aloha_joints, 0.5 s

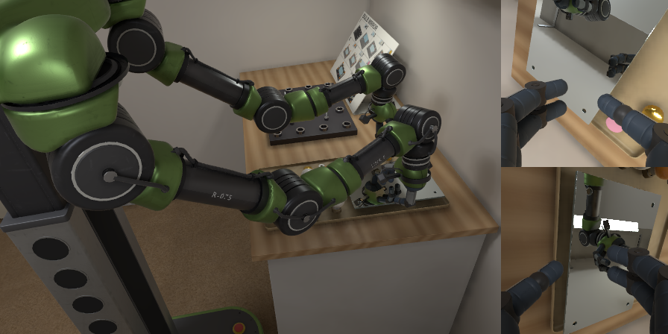R joints -23 42 60 -11 -105 -79, 650 69 894, -8 47 -88, -15 86 48, 43, tips 0 -30 145, 12 30 146, -12 30 146. L joints 6 43 60 -8 -103 -81, 726 237 900, 16 -50 -85, -24 81 -53, 29, tips 0 22 143, 12 -25 145, -12 -25 145. Torso joints 597. Base. Camera 262 -645 1594, 3 80 -61, 98 -13 -12
[0.112, 0.753, 1.040, -0.146, -1.801, -1.419, 0.23, 0.000, 0.022, 0.143, 0.012, -0.025, 0.145, -0.012, -0.025, 0.145, -0.401, 0.741, 1.049, -0.197, -1.827, -1.383, 0.34, 0.000, -0.030, 0.145, 0.012, 0.030, 0.146, -0.012, 0.030, 0.146, 0.597, 0.000, 0.000, 0.000]

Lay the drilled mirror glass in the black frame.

[0.104, 0.768, 0.997, -0.177, -1.785, -1.431, 0.38, 0.000, 0.033, 0.145, 0.012, -0.032, 0.147, -0.012, -0.033, 0.147, -0.428, 0.738, 1.054, -0.181, -1.812, -1.465, 0.38, 0.000, -0.033, 0.145, 0.012, 0.032, 0.147, -0.012, 0.032, 0.147, 0.597, 0.000, 0.000, 0.000]
